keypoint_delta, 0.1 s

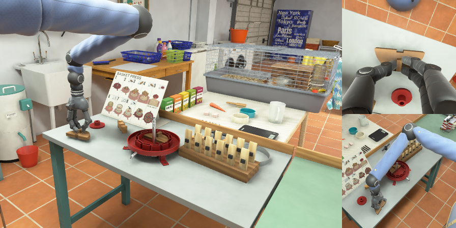R -447 560 1274, 1 100 0, -93 1 36, 8, tips 0 -16 176, 15 16 177, -15 15 178. Base. Camera 1415, 1 34 94, 100 -4 0

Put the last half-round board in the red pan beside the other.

R536478485492501506505501489t500518492i500488495m500486494 B500500500
